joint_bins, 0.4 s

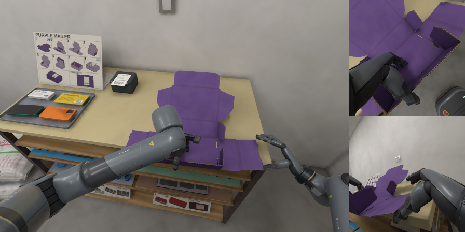R joints -1 21 16 89 112 -63 -40, 539 -249 891, 22 90 -36, 83 3 56, 96, tips 17 -13 122, 29 106 123, 6 107 125, -18 107 121. L joints 29 33 -47 116 33 -91 54, 476 45 889, -34 -2 -94, -93 18 33, 96, tips 18 9 122, 29 -105 124, 6 -107 124, -18 -107 121. Torso joints 687. Base. Camera 127 13 1445, 71 11 -70, 15 -99 0

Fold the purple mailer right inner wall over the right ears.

156 152 104 122 105 136 191 255 127 129 127 128 128 128 128 128 128 128 128 128 131 131 129 126 137 132 110 255 127 128 128 128 128 128 128 128 129 128 128 128 128 128 128 128
